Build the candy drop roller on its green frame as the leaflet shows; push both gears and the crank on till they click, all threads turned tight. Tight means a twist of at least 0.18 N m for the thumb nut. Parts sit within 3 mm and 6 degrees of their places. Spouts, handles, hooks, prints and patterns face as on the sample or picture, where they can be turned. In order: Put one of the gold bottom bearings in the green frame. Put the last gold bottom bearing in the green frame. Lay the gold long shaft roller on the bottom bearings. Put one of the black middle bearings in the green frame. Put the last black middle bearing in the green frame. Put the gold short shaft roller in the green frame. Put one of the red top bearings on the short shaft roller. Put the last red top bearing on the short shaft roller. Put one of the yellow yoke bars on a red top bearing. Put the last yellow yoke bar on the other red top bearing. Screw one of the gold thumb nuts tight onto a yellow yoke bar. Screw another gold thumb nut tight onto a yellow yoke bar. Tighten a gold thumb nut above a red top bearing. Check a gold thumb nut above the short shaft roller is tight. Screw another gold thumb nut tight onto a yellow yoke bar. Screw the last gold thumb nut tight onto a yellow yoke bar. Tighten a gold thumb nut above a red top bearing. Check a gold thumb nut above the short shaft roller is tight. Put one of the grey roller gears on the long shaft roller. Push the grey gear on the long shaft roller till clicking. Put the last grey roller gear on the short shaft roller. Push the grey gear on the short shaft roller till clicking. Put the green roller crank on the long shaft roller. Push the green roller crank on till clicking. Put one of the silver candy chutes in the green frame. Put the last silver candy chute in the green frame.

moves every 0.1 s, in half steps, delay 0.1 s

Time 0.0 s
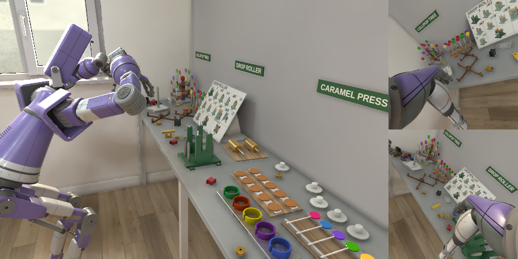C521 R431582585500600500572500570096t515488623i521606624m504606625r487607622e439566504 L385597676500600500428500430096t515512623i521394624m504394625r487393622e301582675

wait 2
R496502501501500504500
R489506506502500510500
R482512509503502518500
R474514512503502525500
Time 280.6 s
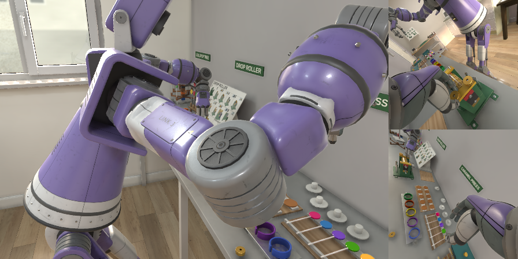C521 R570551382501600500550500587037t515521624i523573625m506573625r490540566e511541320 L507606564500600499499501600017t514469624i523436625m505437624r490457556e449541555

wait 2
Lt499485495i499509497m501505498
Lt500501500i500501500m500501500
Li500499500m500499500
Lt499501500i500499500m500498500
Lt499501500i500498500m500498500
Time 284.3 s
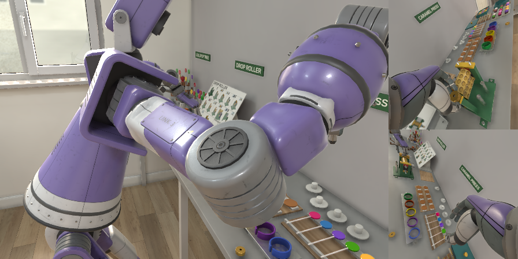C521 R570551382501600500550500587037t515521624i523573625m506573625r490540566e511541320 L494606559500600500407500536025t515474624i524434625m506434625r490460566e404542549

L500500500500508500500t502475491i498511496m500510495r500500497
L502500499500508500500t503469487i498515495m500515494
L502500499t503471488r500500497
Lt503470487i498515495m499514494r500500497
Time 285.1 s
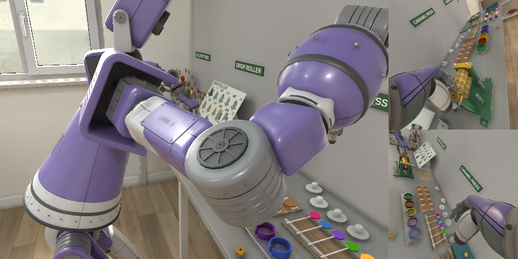C521 R570551382501600500550500587037t515521624i523573625m506573625r490540566e511541320 L494607559500600500411500545017t516469624i524436625m505437624r490460560e406542549

L501498497500536500500
L501498497500538500500
L501500497500534500500t498471487i497516494m500512495r500499499
L501500497500524500500
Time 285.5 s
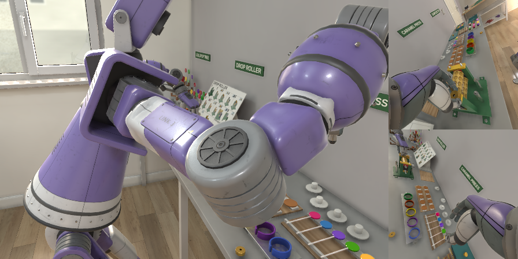C521 R570551382501600500550500587037t515521624i523573625m506573625r490540566e511541320 L494607559501600500423501564017t520469623i524436625m505438624r490459557e411542551

L499498498500518500500t495471487m501510495r499499499
L499498498500514500500
L501500497500514500500t493471488i498517494m501511495r500499499
L502500499500514500500
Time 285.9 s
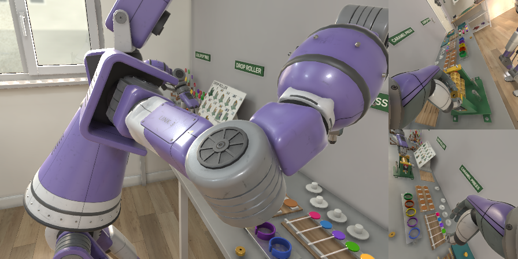C521 R570551382501600500550500587037t515521624i523573625m506573625r490540566e511541320 L494607559501600499433501574016t521468623i523436625m505437624r489457556e414541552

L502498499500514500500
L502500499500514500500t491471487i499515495
L502500499500514500500
L502500499500514500500
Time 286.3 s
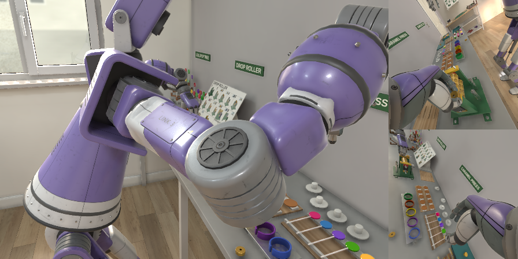C521 R570551382501600500550500587037t515521624i523573625m506573625r490540566e511541320 L494607559501600499440501580016t521468624i523437625m505437624r490457555e417541553

L500500500500496500500
Lt489471487i497513496
hold
hold
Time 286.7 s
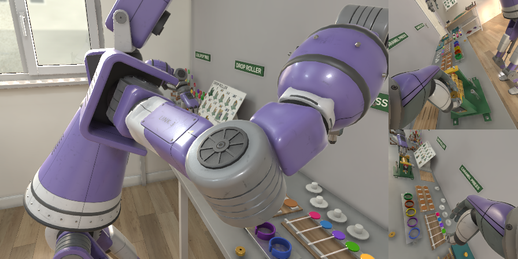C521 R570551382501600500550500587037t515521624i523573625m506573625r490540566e511541320 L493607559501600499440501580016t520468623i524438625m505437624r490457555e417541553

hold
Lt494485495i499507498m501507498
Lt501500500i501500500m500501500
Lt500501500i500499500m500499500
Lt499501500i500498500m500498500
Lt498501500i499498500m500497500
